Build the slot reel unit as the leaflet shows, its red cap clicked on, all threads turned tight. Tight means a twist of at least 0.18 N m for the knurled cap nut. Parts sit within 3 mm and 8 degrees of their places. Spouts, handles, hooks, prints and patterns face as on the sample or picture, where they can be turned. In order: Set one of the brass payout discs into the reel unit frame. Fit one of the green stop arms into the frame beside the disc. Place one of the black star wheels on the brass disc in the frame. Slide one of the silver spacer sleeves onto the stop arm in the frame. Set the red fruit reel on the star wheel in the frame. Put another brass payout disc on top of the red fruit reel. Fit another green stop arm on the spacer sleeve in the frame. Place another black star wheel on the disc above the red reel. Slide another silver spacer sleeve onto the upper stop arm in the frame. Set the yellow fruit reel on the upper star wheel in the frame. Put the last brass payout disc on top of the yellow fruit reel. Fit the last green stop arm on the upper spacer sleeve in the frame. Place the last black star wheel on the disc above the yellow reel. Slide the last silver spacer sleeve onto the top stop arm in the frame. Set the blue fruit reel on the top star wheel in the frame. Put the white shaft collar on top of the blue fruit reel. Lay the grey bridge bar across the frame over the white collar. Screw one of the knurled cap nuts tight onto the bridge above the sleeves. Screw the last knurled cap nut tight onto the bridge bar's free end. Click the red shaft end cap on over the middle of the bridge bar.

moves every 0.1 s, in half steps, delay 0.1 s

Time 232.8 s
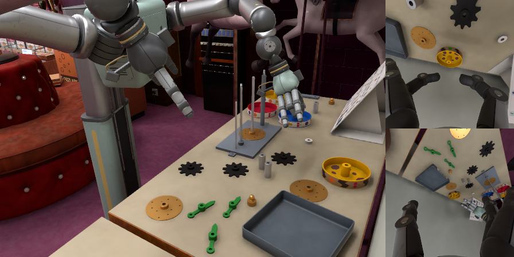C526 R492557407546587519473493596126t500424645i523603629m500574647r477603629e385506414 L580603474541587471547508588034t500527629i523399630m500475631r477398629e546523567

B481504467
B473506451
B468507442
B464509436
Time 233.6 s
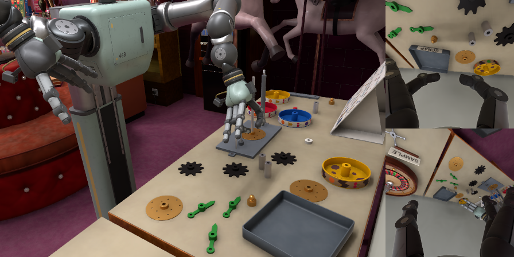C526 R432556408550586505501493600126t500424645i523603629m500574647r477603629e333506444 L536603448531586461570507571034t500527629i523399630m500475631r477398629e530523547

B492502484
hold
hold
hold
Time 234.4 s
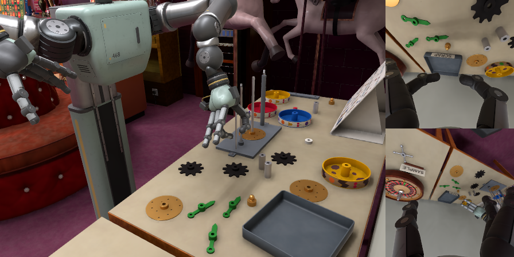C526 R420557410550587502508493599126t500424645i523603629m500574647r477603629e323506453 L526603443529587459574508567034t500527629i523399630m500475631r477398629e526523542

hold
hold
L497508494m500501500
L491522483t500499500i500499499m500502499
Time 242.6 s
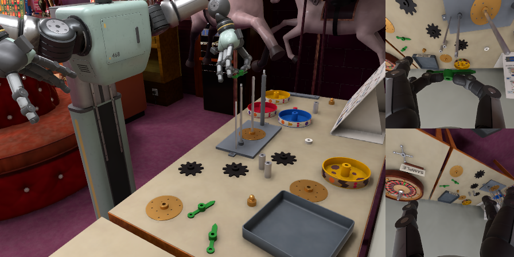C526 R420557411550587502508493599126t500424645i523603629m500574647r477603629e323506453 L538575507527586457577507563014t500514628i523422645m500482631r477423645e539509608

L501514512
hold
hold
hold
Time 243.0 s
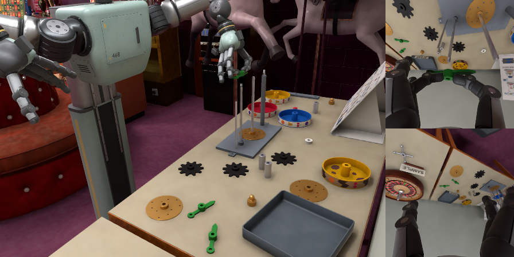C526 R421557410550587502508493599126t500424645i523603629m500574647r477603629e323506453 L539577510527586457577507563014t500514628i523422645m500482631r477423645e539511612

hold
L500508500
L500518496500502500500
L500522496
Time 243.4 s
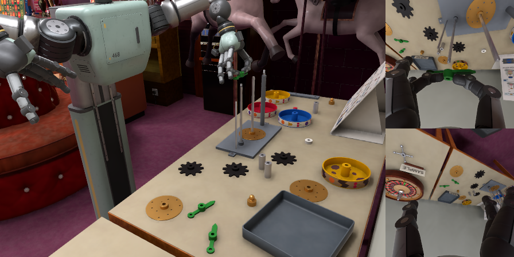C526 R420557410550587502508493599126t500424645i523603629m500574647r477603629e323506453 L539579510527586457577507563014t500514628i523422645m500482631r477423645e539512611

L500518498500502500500
L500510500
hold
hold
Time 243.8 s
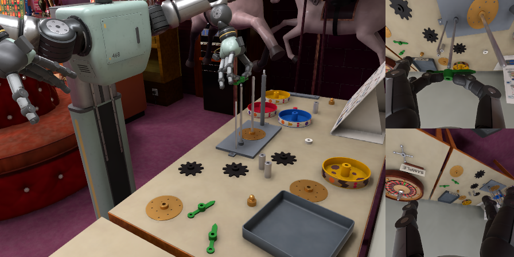C526 R420557410550587502508493599126t500424645i523603629m500574647r477603629e323506453 L539582509526586457578507562014t500514628i523422645m500482631r477423645e540514610

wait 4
L500500502
L498504502498500498500
L498508502
L498510502
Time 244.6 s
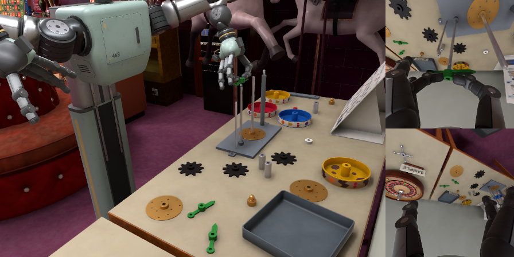C526 R420557410550587502508493599126t500424645i523603629m500574647r477603629e323506453 L539583508527586457578507562014t500514628i523422645m500482631r477423645e540514610

L500510502
L500510502
L500506502
hold
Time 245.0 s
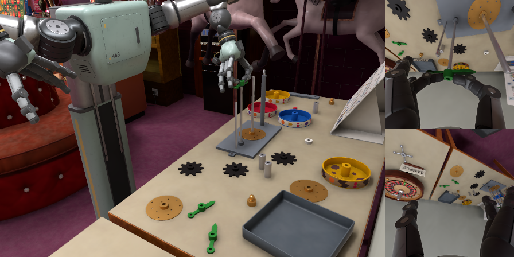C526 R420557410550587502508493599126t500424645i523603629m500574647r477603629e323506453 L539585508527586457578507562014t500514628i523422645m500482631r477423645e540516610

hold
L498518504500502498500
L500536504
L500540504500504500500
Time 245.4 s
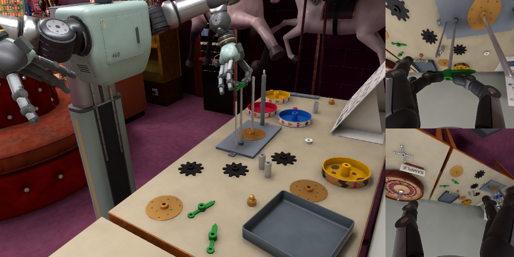C526 R420557410550587502508493599126t500424645i523603629m500574647r477603629e323506453 L539587508528585456579506561014t500514628i523422645m500482630r477423645e541517609

L500552504e506522500
L500554504
Lt500484493i500501500m500528484
L498550504
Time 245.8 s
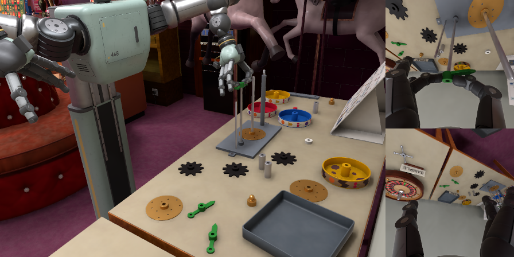C526 R420557411550586502508493599126t500424645i523603629m500574647r477603629e323506453 L539588508528584454579506561015t500514625i523422645m500481628r477423645e541518611

hold
hold
hold
L498552504506504504500
L496554506506506504500
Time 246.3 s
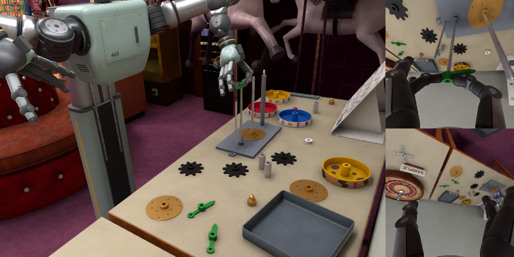C526 R420557411550586502508493599126t500424645i523603629m500574647r477603629e323506453 L539588508528585454579507561015t500514625i523423645m500481627r477423645e541518610

L496558506506508502500
L495562508506510504500
L506484497498498500500t500484491m500528482
R498496506
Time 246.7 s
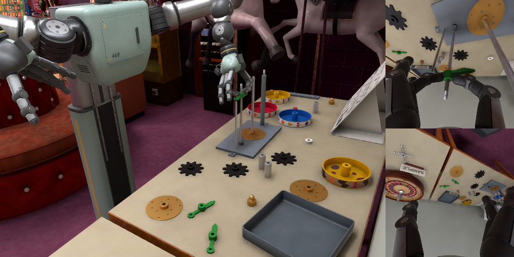C526 R421557410550587503508493599126t500424645i523603629m500574647r477603629e323507453 L539596509523587456582507557014t500513628i523423645m500482631r477423645e541521610

L502468500
R498500502 L504498500498500500500
hold
hold
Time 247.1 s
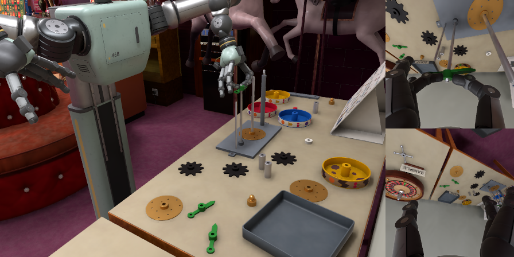C526 R420557410550587502508493599126t500424645i523603629m500574647r477603629e323506453 L539590508526585455581507559014t500513628i523423645m500481631r477423645e541519611

L502506502500504500500
L502512502500506500500
L502516502500508500500
L502514502500510500500
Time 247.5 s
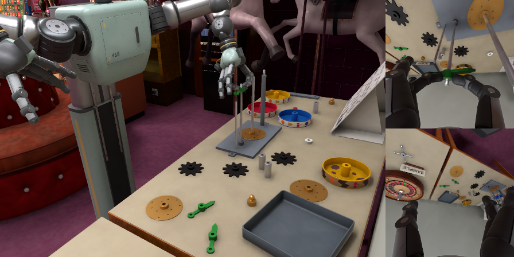C526 R420557410550587502508493599126t500424645i523603629m500574647r477603629e323506453 L539591508524586454583507556014t500513628i523423645m500482631r477423645e541520612

L502514502500508500500
L502512502500508500500
hold
L502502502
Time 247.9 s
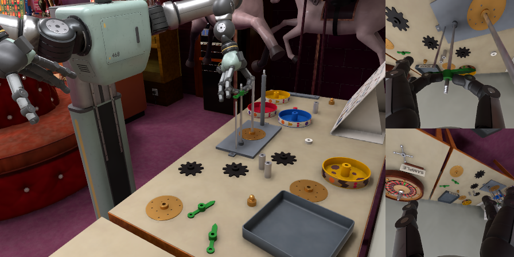C526 R420557410550587502508493599126t500424645i523603629m500574647r477603629e323506453 L539594508521586453586506550014t500513628i523423645m500481631r477423645e541522613

hold
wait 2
L502500502
L502506502500498500500
L500510502
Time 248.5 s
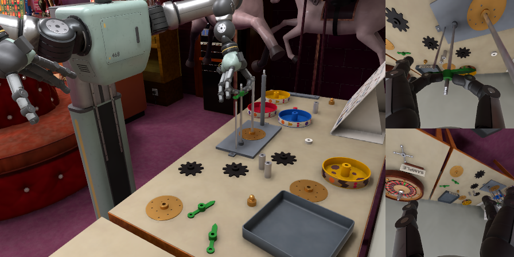C526 R420557410550587502508493599126t500424645i523603629m500574647r477603629e323506453 L539595508521586453586506550014t500513628i523423645m500481631r477423645e541523613

L500510502500498500500
L500510502
L500510502
L500508504
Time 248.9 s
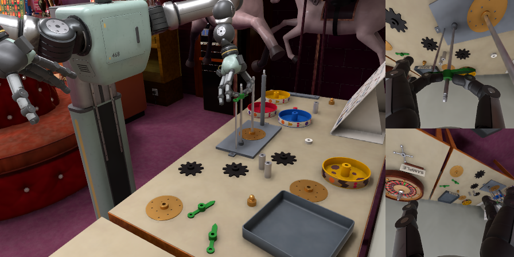C526 R420557410550587502508493599126t500424645i523603629m500574647r477603629e323506453 L539597508522586453586506551014t500513628i523423645m500482631r477423645e542524613

L500504504
L500502502
Lt500484489m500529480
hold
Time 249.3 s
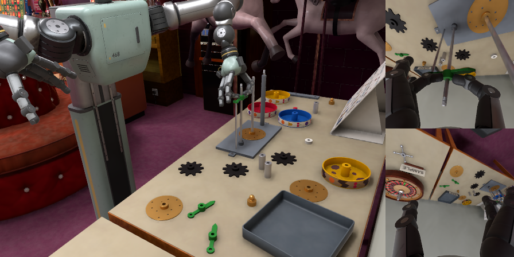C526 R420557410550587502508493599126t500424645i523603629m500574647r477603629e323506453 L539598508522586453586506551014t500513628i523423645m500482631r477423645e542524613

L500500502
L502514502
L502536504
L502562504
L502586502
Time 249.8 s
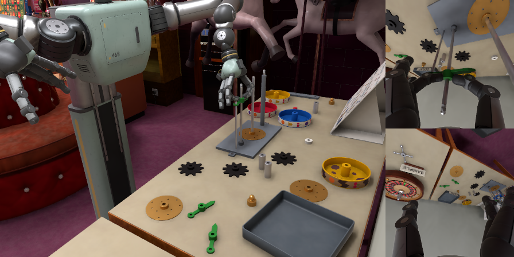C526 R420557410550587502508493599126t500424645i523603629m500574647r477603629e323506453 L539602508522586454586506551014t500513628i523423645m500482631r477423645e542527613

L502596502
L502596502500500500500
L504596504
L504590504
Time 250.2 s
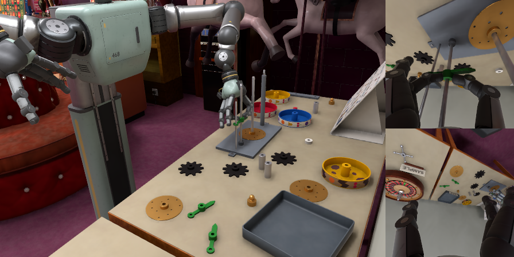C526 R420557410550587502508493599126t500424645i523603629m500574647r477603629e323506453 L539622508522586454586506551014t500513628i523423645m500481631r477423645e543538611

L504568504
L504546504
L504528504
L504516504
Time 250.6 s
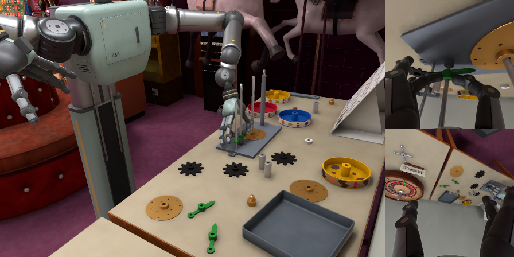C526 R420557410550587502508493599126t500424645i523603629m500574647r477603629e323506453 L539638508521586454586506551014t500513628i523423645m500481631r477423645e543547610

hold
hold
hold
L502500504500498500500
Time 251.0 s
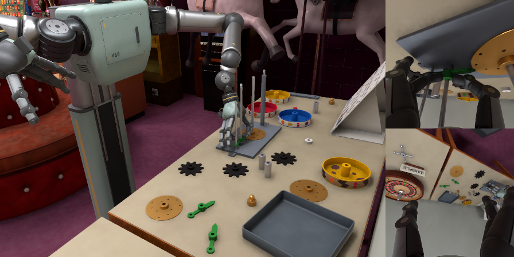C526 R420557410550587502508493599126t500424645i523603629m500574647r477603629e323506453 L539640508522586454586506551014t500513628i523423645m500481631r477423645e543549610

L502504502
L502506502
L500498502
hold
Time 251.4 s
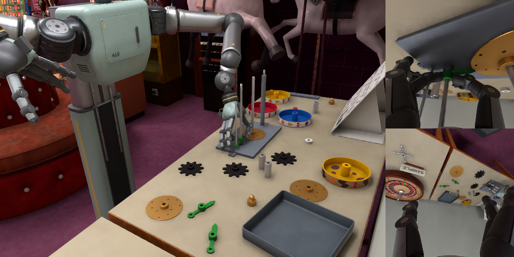C526 R420557410550587502508493599126t500424645i523603629m500574647r477603629e323506453 L539641508522586454585506552014t500513628i523423645m500481631r477423645e543549610

L502498502
hold
hold
hold
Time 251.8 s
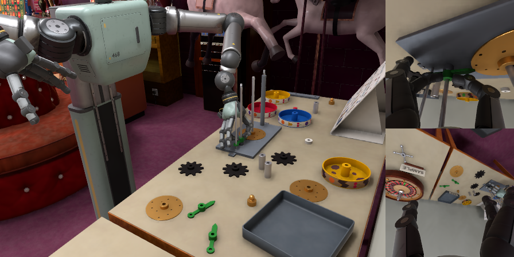C526 R420557410550587502508493599126t500424645i523603629m500574647r477603629e323506453 L539641508522586454585506552014t500513628i523423645m500481631r477423645e543549610

R509506511t500502500m500498500 L502496502t500490493m500520488
R518518520500498500500t500506500m500494500 Lt500497499m500506498
R530530531500496500500t500509500m500491500 Lt500501500m500500501
R541542542500494500500t500510500m500490500
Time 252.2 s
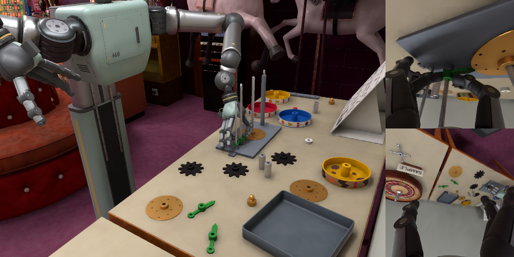C526 R423560413550587503507493600123t500428645i523603629m500569647r477603629e323507452 L539640508522586454585506552014t500513628i523423645m500481631r477423645e543549610

R550552550500494500500t500510500m500490500 Lt500502500m500500499
R560560555500494500500t500508500m500490500 L502496502m500500499
R561564557500492500500t500507499m500489499 L500484502t500506500i500497499m500498498r500497499
R563564561500492500500t500506499m500489499 L500468502t500510501i500489494m500495499r500489494
